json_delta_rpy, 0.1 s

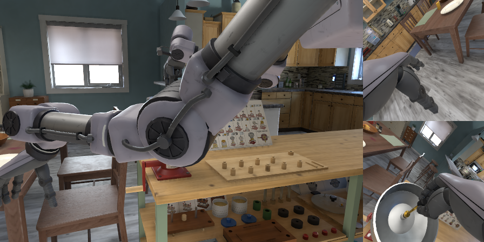R 464 -599 1180, 5 -11 -99, 50 -86 12, 14, tips 14 30 124, 22 59 126, 5 60 125, -12 43 56, -28 40 50. L 641 -27 946, 0 0 -100, -100 0 0, 96, tips 15 12 123, 26 -105 124, 5 -106 125, -16 -106 122, -40 -102 103. Base. Camera 175 424 1241, 22 -96 -19, -97 -23 0

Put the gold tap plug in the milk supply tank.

{"right": {"position": {"x": 0.0, "y": 0.0, "z": -4.2}, "grip": 0.00}}
